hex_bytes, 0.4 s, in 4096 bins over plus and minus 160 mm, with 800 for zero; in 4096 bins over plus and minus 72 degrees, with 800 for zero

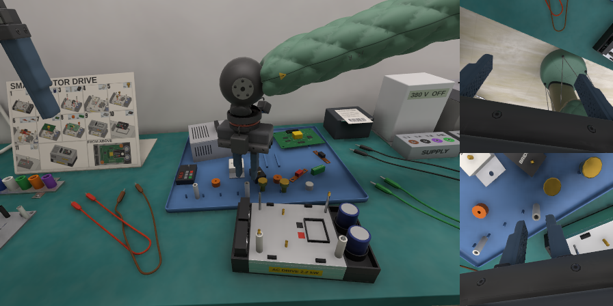R 16 321 426, 0 100 0, 93 0 -38, 26. L -255 68 216, 0 100 0, 99 0 16, 110. Camera 1251, -4 53 85, 100 7 0

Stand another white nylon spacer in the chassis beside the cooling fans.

8037FA869800800800C377FC7FF7FE800800800000
